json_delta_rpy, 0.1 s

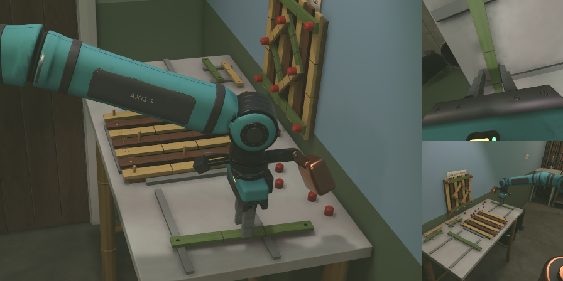R 744 -454 35, 0 0 -100, 38 93 0, 33. Camera 56 -1249 853, 52 68 -52, 81 -58 4

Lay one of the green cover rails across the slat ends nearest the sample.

{"arm": {"position": {"x": 0.0, "y": 0.0, "z": -2.7}}}
